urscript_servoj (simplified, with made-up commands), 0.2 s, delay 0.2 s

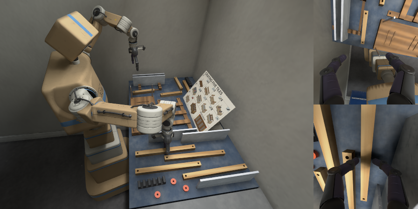R joints 107 45 -130 99 -67 3 66, 377 -400 36, -4 -13 -99, 25 96 -13, 32, tips 0 -25 146, 0 24 146. L joints 142 19 -121 98 -72 45 -106, 384 202 292, 0 0 -100, 0 -100 0, 100, tips 0 59 146, 0 -58 147. Torso joints 480. Base. Camera 131 -798 821, 30 67 -68, 92 -39 2
right: servoj([1.8677, 0.7800, -2.2619, 1.7347, -1.1748, 0.0564, 1.1585])
right: rq_move(190)
right: set_thumb([0.000, -0.025, 0.146])
right: set_index([0.000, 0.024, 0.146])
left: servoj([2.4773, 0.3294, -2.1127, 1.7170, -1.2541, 0.7809, -1.8583])
left: rq_move(54)
left: set_thumb([0.000, 0.059, 0.146])
left: set_index([0.000, -0.058, 0.147])
set_torso([0.480])
set_base([0.000, 0.000, 0.0000])

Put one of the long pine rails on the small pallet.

right: servoj([1.8383, 0.7951, -2.2275, 1.7320, -1.1880, 0.0317, 1.1490])
right: rq_move(189)
right: set_thumb([0.000, -0.025, 0.145])
right: set_index([0.000, 0.025, 0.146])
left: servoj([2.4981, 0.3211, -2.1162, 1.6987, -1.2672, 0.8057, -1.8769])
left: rq_move(53)
set_torso([0.472])
set_base([0.000, 0.000, 0.0001])
